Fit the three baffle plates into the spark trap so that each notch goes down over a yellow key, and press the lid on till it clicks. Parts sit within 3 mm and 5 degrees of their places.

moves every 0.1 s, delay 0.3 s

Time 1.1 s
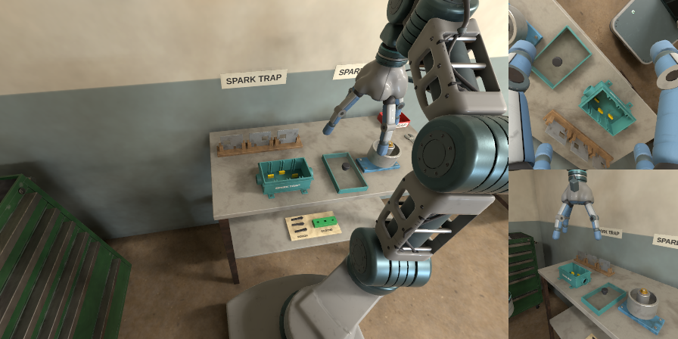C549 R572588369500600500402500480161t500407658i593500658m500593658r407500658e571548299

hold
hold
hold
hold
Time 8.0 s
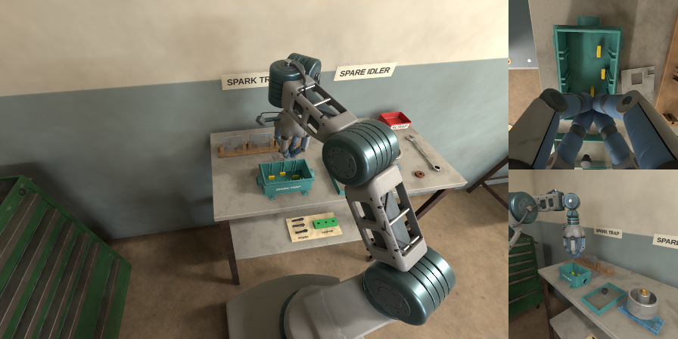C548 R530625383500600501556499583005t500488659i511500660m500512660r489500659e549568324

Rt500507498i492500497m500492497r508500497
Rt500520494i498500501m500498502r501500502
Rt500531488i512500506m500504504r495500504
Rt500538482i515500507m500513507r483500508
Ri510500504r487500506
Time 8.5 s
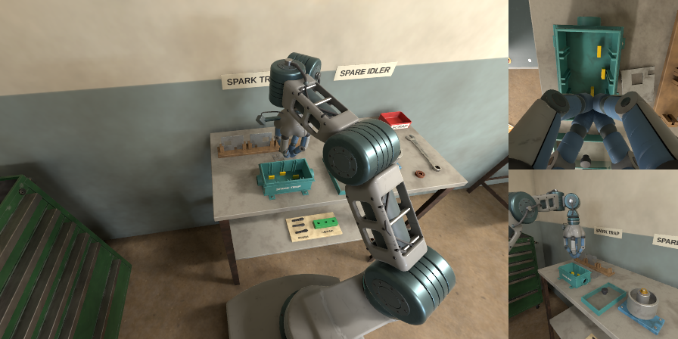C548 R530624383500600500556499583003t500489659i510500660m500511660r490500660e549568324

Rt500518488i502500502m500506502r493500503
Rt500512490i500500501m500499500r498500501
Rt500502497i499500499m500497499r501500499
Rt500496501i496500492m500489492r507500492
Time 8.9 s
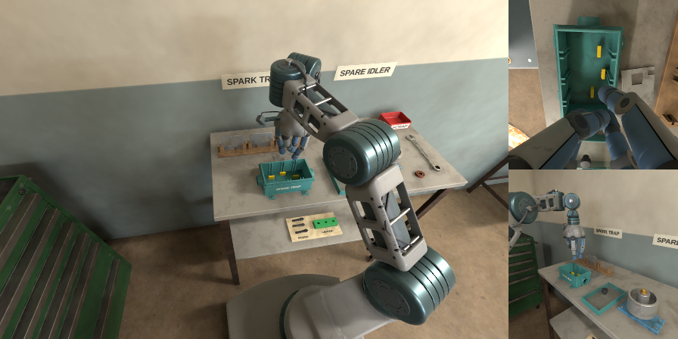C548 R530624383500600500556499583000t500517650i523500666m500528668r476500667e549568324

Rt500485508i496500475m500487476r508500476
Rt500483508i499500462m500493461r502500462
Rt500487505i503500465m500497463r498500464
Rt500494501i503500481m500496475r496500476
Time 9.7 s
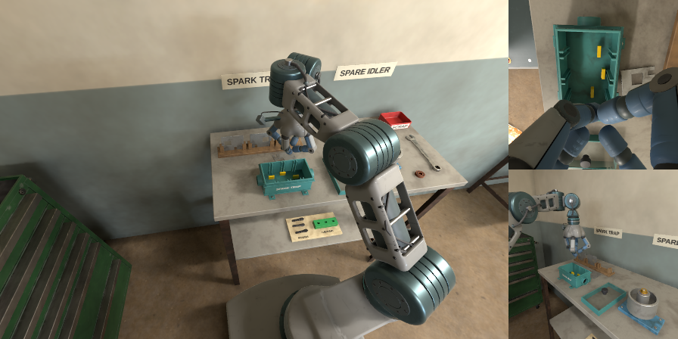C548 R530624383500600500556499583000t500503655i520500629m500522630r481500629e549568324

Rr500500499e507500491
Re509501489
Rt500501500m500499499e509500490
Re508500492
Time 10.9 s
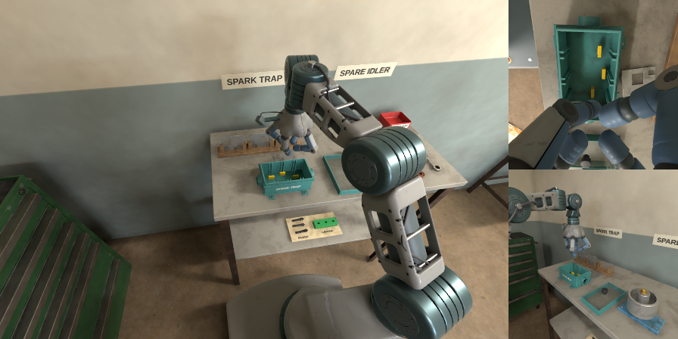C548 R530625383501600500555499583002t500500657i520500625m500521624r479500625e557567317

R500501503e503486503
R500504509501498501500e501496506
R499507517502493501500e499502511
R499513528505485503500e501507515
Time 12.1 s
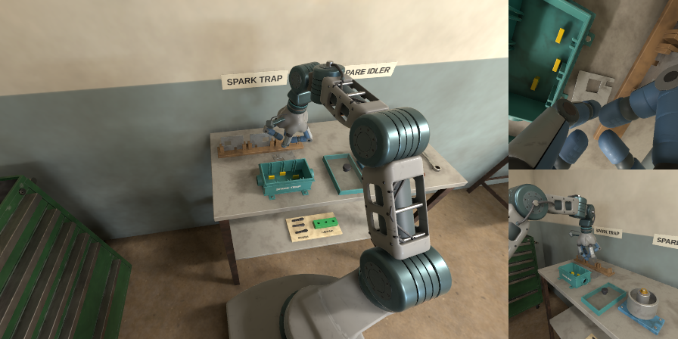C548 R529637405486598511512491599002t500500657i520500625m500521624r479500625e563567332

R501537500
R501529500
R500518500
hold
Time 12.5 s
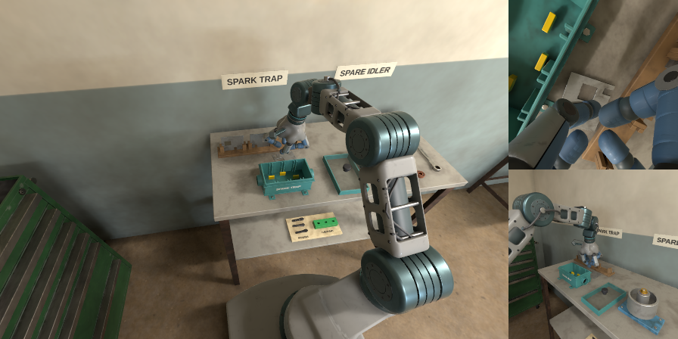C548 R529649407484598511507490599002t500500657i520500625m500521624r479500625e563571334

R502502500
R507502502t500499501
R514502504
R519501506
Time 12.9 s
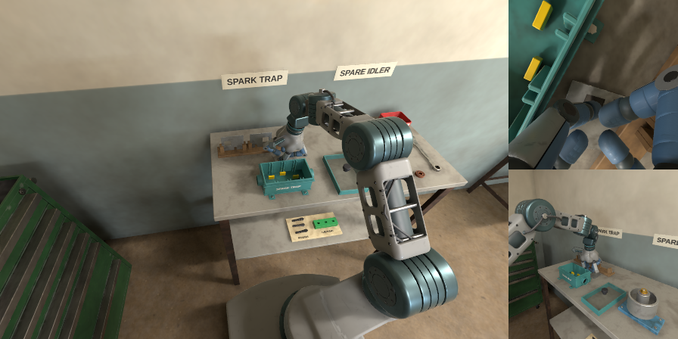C548 R529657408484598511508490599001t500501656i520500625m500521624r479500625e562573335

R522501506t500497502
R522502506
R523502506t500496502
R523502507
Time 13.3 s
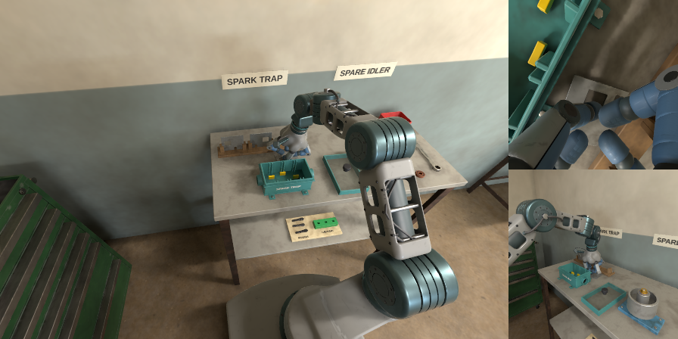C548 R535657410484598512507490599000t500502656i520500625m500521624r479500625e565574336

R522502507t500496503
R522502507
R523502506t500496502e511508503
R523503506t500496502
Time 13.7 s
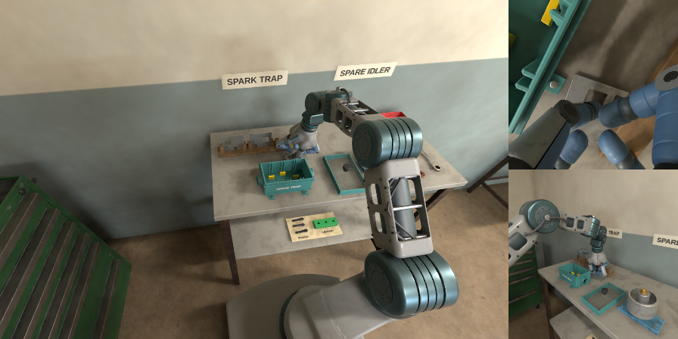C548 R543657412484598512507489599001t500501657i520500625m500521624r479500625e569574337

R523503506t500495502
R523503507
R523503507
R523503507
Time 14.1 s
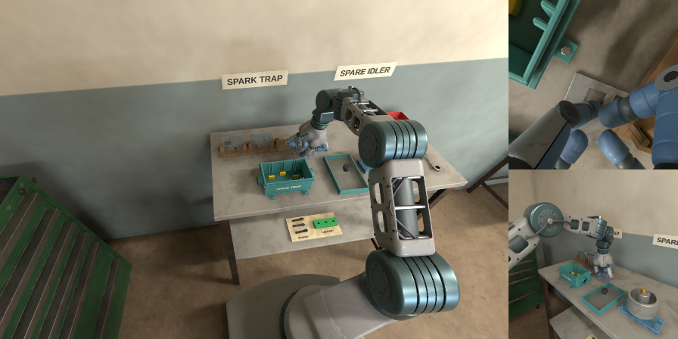C548 R552657415484598512507489599001t500501658i520500625m500521624r479500625e573577339

R523503506
R523503506
R519503508
R509503512
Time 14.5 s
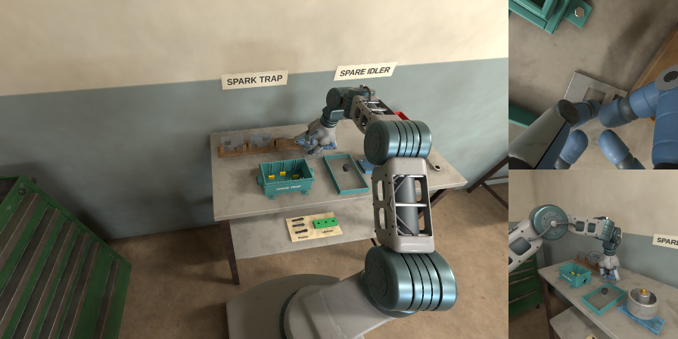C548 R562657418484598512507489599002t500500658i520500625m500521624r479500625e578578341

R500504515
R494504515500500500500t500498501
R492504511
R494504507
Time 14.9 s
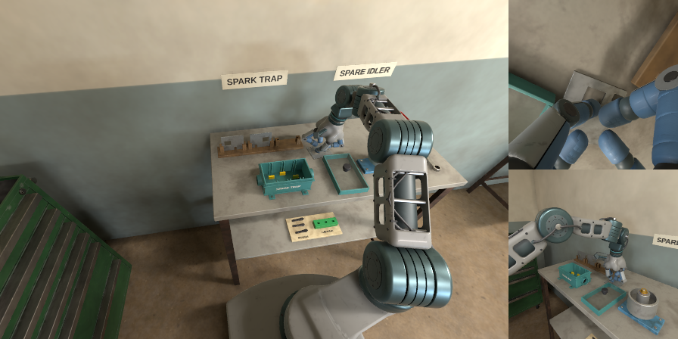C548 R568657421484598512507490599003t500499658i520500625m500521624r479500625e580580344

R497501503t500498501
R499493501
R499481500499500499500
R499466500498500497500t500501500
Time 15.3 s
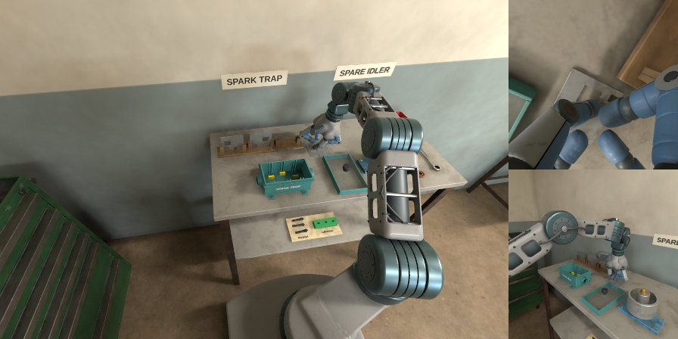C548 R566657426484598512508490599003t500499658i520500625m500521624r479500625e578581348

R499456501496500494500t500502499
R499455501493500490500
R498460501492500489500
R498469501494500492500
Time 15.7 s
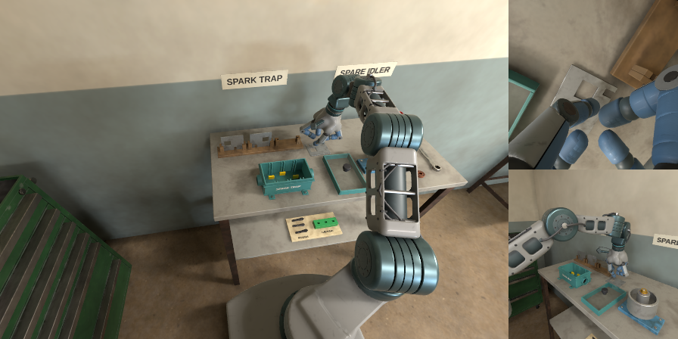C548 R565649426486598510507491599004t500498659i520500625m500521624r479500625e577578349

R499480500496500496500
R500491499498500498500
hold
hold
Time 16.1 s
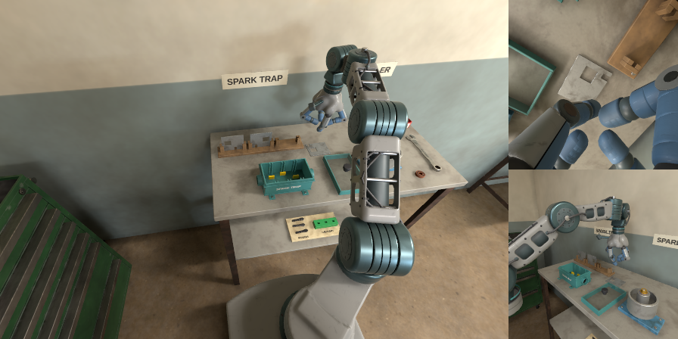C548 R566631426499600501507499600002t500500658i520500625m500521624r479500625e567573355

hold
R499505499500497500500
R498511496500492500500
R498519494500485500500
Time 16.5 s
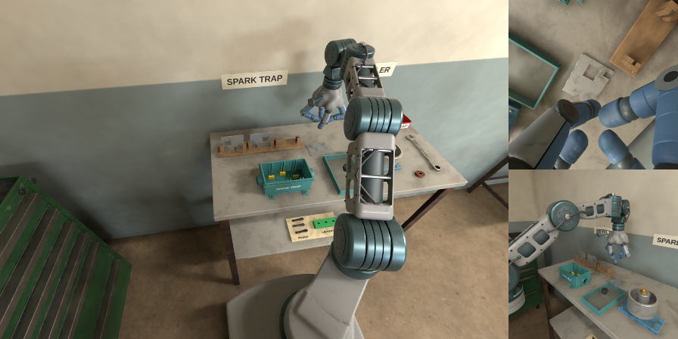C548 R565630425500600500507500600002t500500658i520500625m500521624r479500625e567574355

R497525494500480500500
R498531497500485500500
R499535499500493501500
R499537499e508534504
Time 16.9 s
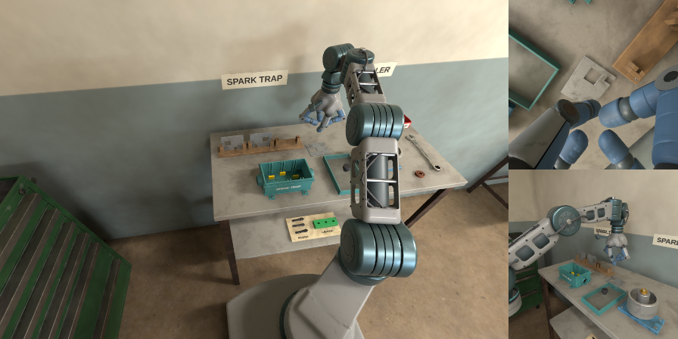C548 R565636424500600500491500600002t500500658i520500625m500521624r479500625e571582355

R500535499
R500528500
R500517500
R500508500
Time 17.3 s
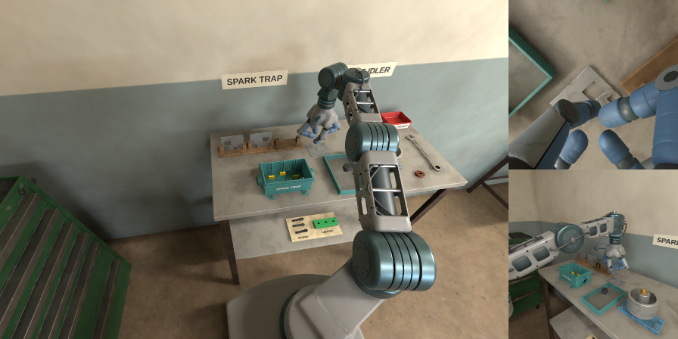C548 R564649423500600500480500598002t500500658i520500625m500521624r479500625e574593356

hold
R503501501
R507501502
R512501504
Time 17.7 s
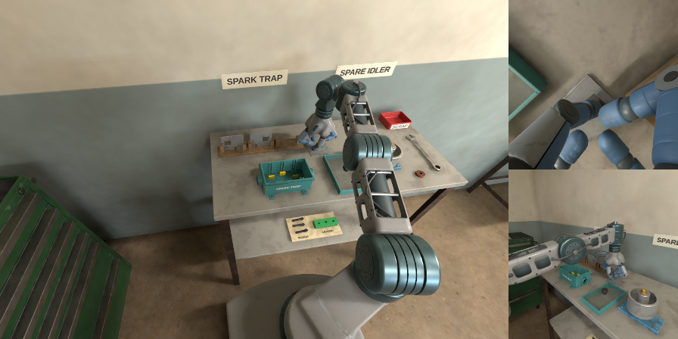C548 R564657423500600500480500598002t500500657i520500625m500521624r479500625e575601356

R514501504
R513501504
R510501503
R506501502
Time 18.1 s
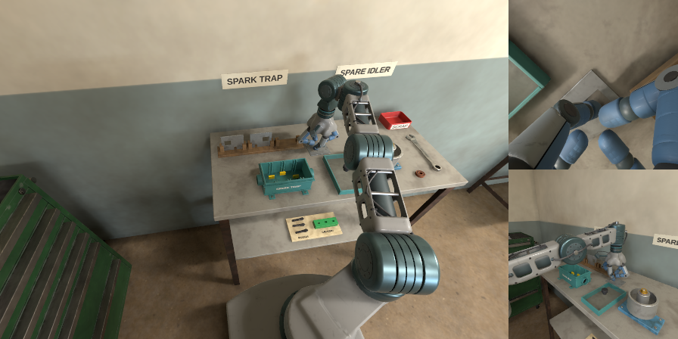C548 R566657424500600500480500598001t500501657i520500625m500521624r479500625e576600357

R503500500
R501494500
R501485500t500498501
R500470500
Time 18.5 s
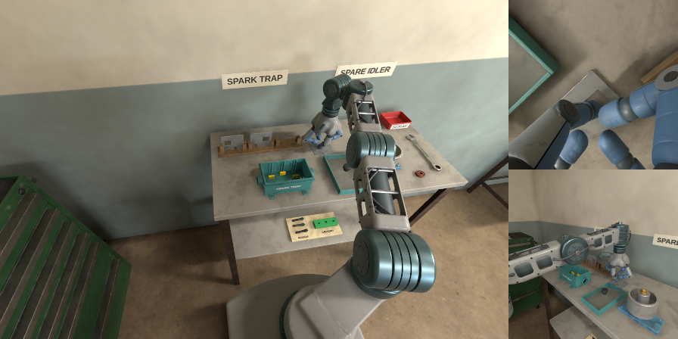C548 R570657425499600500480500598001t500501657i520500625m500521624r479500625e577600358

R500458500t500500501
R500453500t500501500
R499455500
R499465500
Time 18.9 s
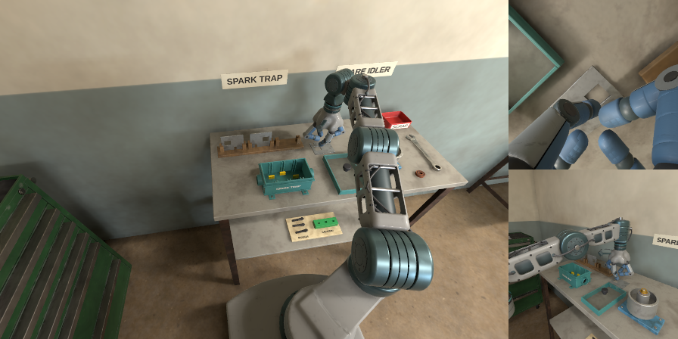C548 R571648425499600500480500598003t500499658i520500625m500521624r479500625e576589357

R499477500
R500490500
R501497500
hold
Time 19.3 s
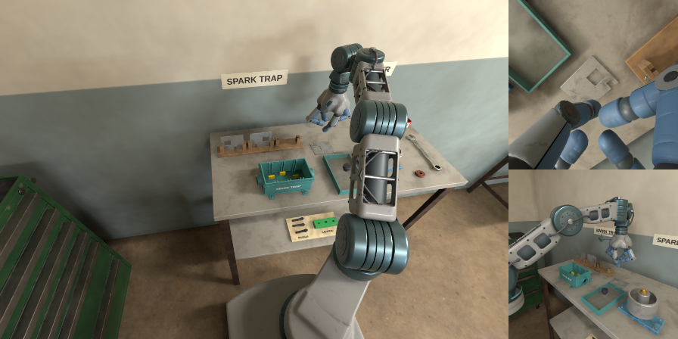C548 R571631425499600500480500598002t500500658i520500625m500521624r479500625e570573356

hold
hold
R499500501
R499499503
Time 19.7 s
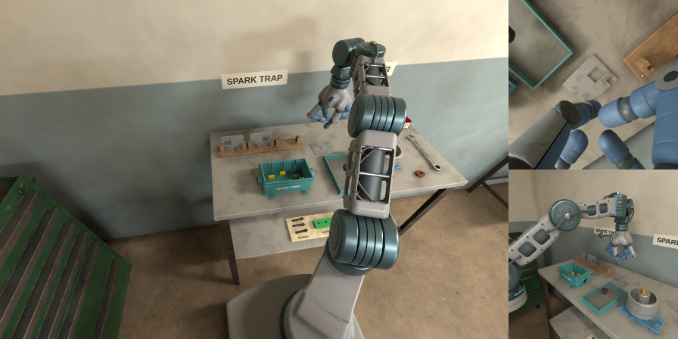C548 R571630425500600500480500598002t500500658i520500625m500521624r479500625e569573356

R498499506500500501500
R498499506e483488501
R498499504e480487499
R501498500e479489499
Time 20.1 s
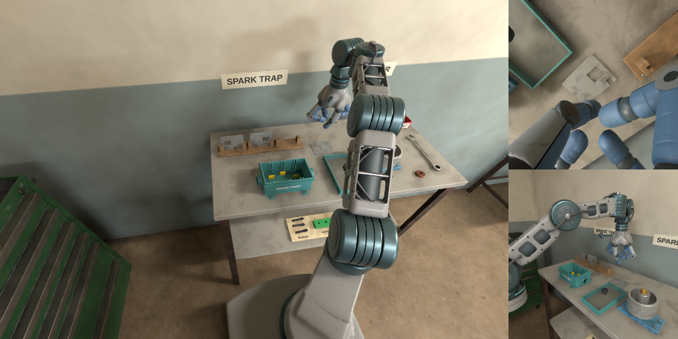C548 R570630426499600500480500598002t500500658i520500625m500521624r479500625e567572356

R503499498e479492498
R502499496500500498500e481492497
R501499496e487495497
R501499497
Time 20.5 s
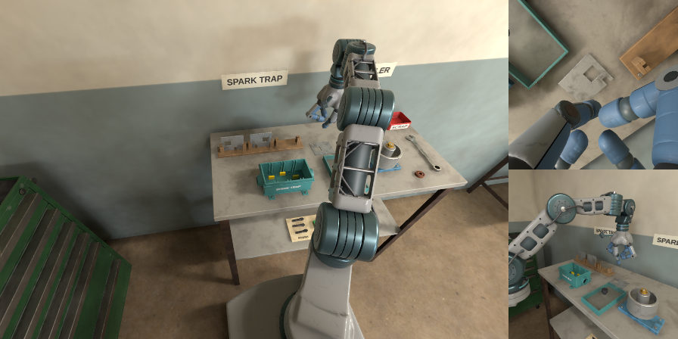C548 R570630426498600500480500598002t500500658i520500625m500521624r479500625e558567356

hold
hold
Rt500495502i504500505m500502504r497500505
Rt500478507i524500524m500515521r476500524
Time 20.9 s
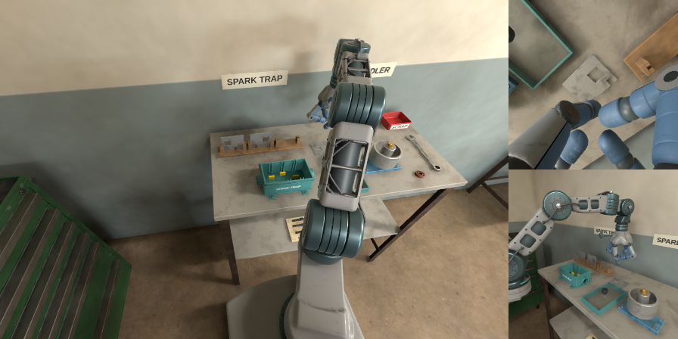C548 R571630425500600500480500598002t500500658i520500625m500521624r479500625e555566355

Rt500446509i561500532m500542534r435500531
Rt500420500i589500514m500560529r414500516
Rt500436495i574500498m500554515r423500495
Ri548500485
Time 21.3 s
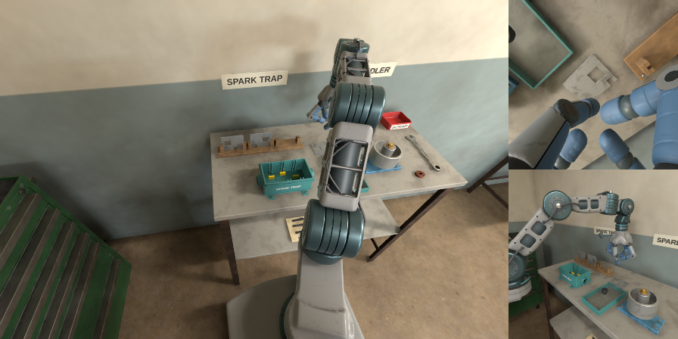C548 R571630425500600500480500598011t500494661i525500632m500524630r475500632e555566355

Rt500482494i521500488r479500488
Rt500490496m500510498
Ri507500494r494500495
R501500499500506500500t500510499m500491499r495500496
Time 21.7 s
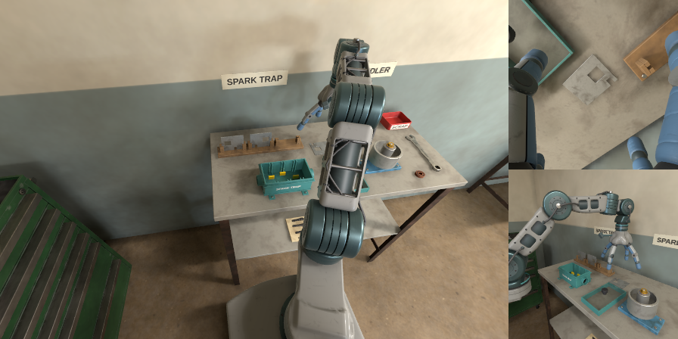C548 R571630425500600500480500598148t500416661i611500648m500583660r388500647e555566355

R503501497500516500500m500489500
R505502495500526500500t500511499i502500498m500490499
R505502495500533500500t500510499i501500499m500491499
R503503496500536500500t500511500m500490500
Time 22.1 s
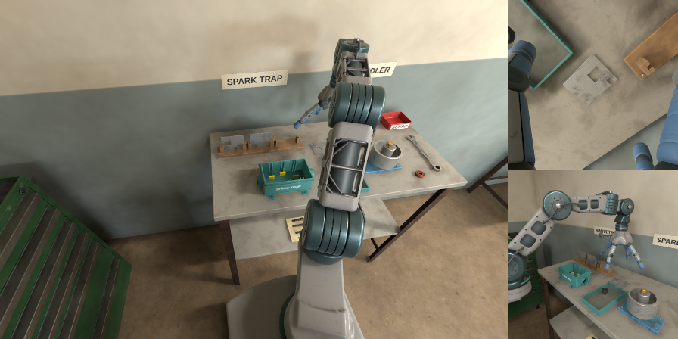C548 R571630425500600500484500599161t500409658i622500640m500590658r378500640e555566355

R503504497500536500500t500512500m500489500
R503505497500537500500t500512500m500489500
R502505497500537500500t500505500m500490500
R501505498500537499500t500505500m500496500
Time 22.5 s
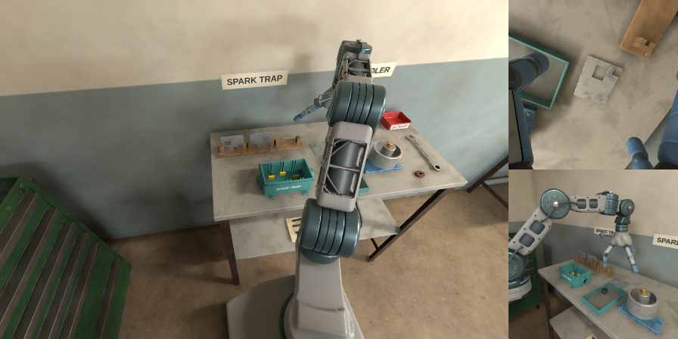C548 R573631423500600500529500596132t500425657i624500638m500576658r376500638e555564353

R501505499500537499500m500496500
R502507499500537500500t500508500i498500502m500490500r501500501
R502508498501536500500t500501500i501500500m500497500r501500500
R501513498501528500500r501500500
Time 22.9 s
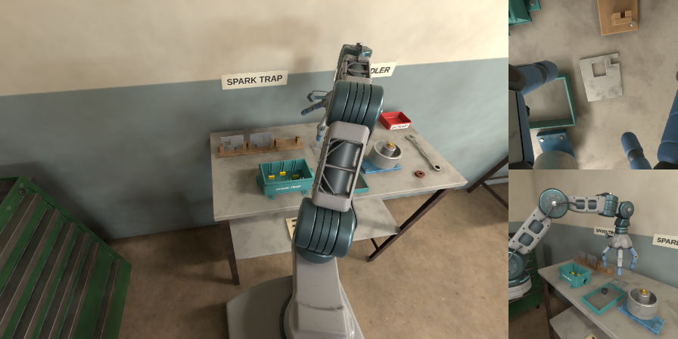C548 R574633422500600500575500566111t500435657i624500638m500565658r376500638e553564353

R501521499500514500500i501500499r500500499
R501525499
R501522500m500501500r500500501
R500515500r499500500
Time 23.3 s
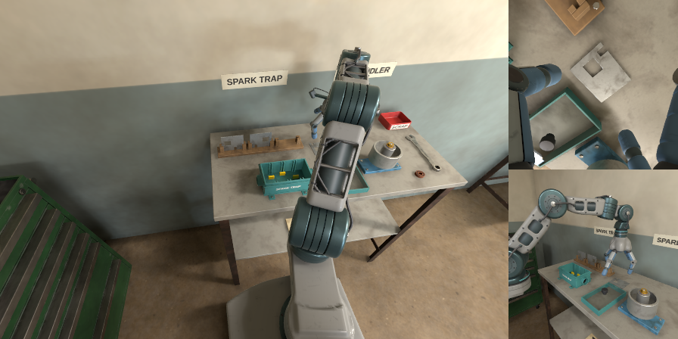C548 R574637421500600501598499521103t500439657i624500638m500560658r377500639e552564353

Rr500500501
Rr499500500
hold
hold
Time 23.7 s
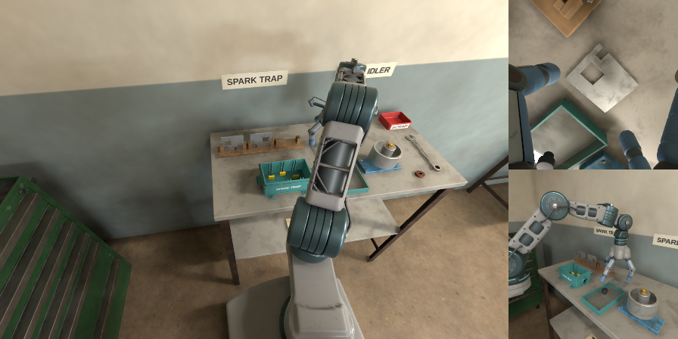C548 R575647421500600500598500518105t500438657i624500638m500562658r376500638e552566355

R500512500t500503500i499500501m500497500
R500522500500499500500t500508500i496500504m500488499r502500502
R500524500t500504500i499500501m500495500r501500500
R500519500t500499500i501500499m500502500
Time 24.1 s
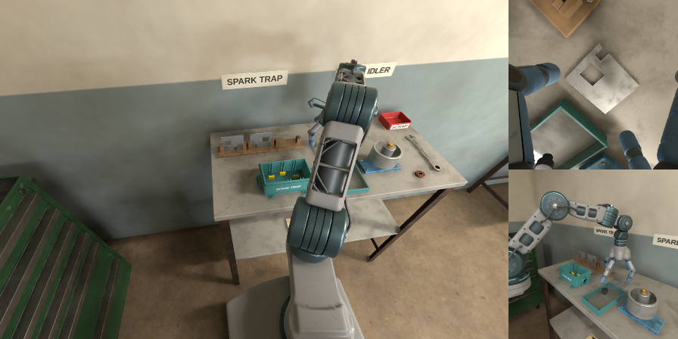C548 R575647421500600500598500519105t500438657i624500638m500562658r376500638e552566354

R500513500r499500499
R500509500
R500506500r500500499
Rr502500502
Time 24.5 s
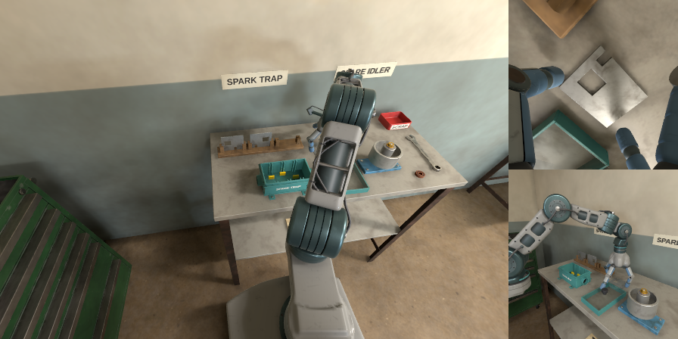C548 R575656421500600500598500519097t500441657i623500639m500557658r376500638e552569357

Rr504500504
Rt500505500m500495500r504500504
hold
hold
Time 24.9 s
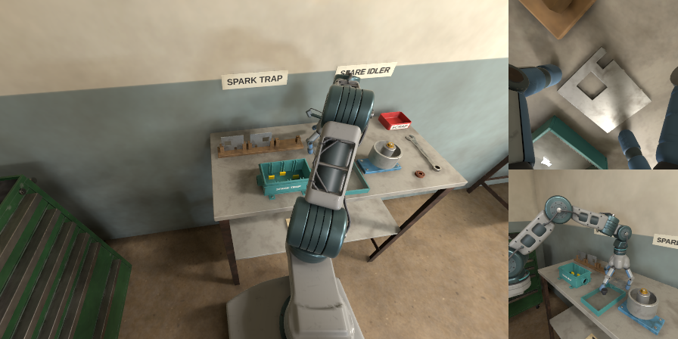C548 R575657422500600499598500519101t500440657i624500638m500560658r372500634e552569358

Rt500505500m500495500
Rt500505500m500495500
Rt500505500m500495500r503500503
Rt500505500m500495500
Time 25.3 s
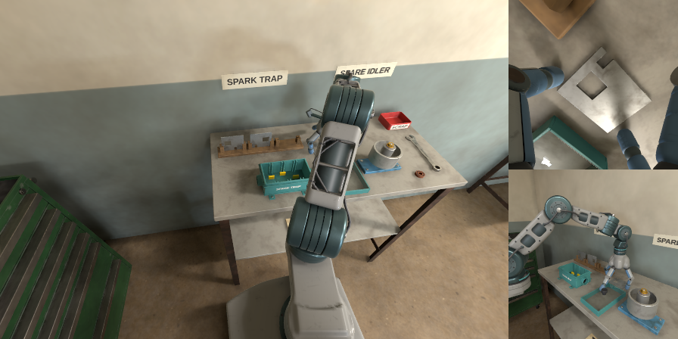C548 R575657421500600499598500520095t500443657i624500638m500557658r373500635e553569358

Rt500505500m500495500
Rt500505500m500495500
Rt500505500m500495500
Rt500499500m500495500
Rt500499500m500495500
